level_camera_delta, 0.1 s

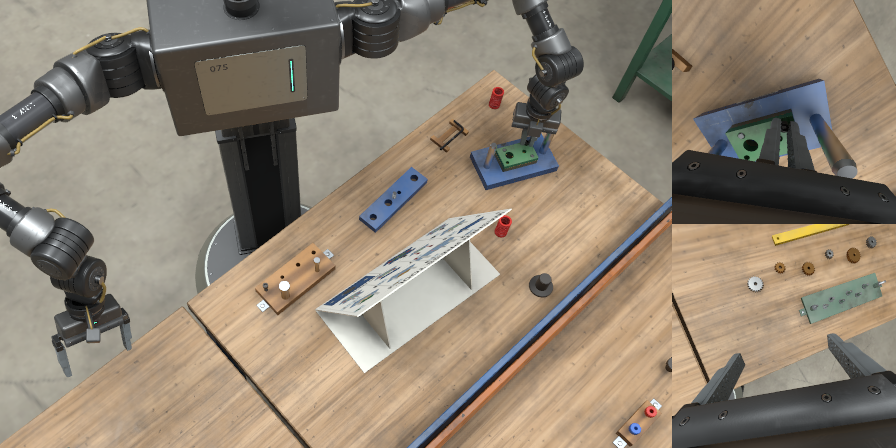R -448 1408 480, -2 91 -42, -81 -26 -53, 110. L 513 1610 1136, 0 100 0, 98 0 -21, 10. Base. Camera 1679, 1 88 48, 100 -1 0

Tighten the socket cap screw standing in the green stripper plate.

R500500500 L500500500500557500490 B500500500
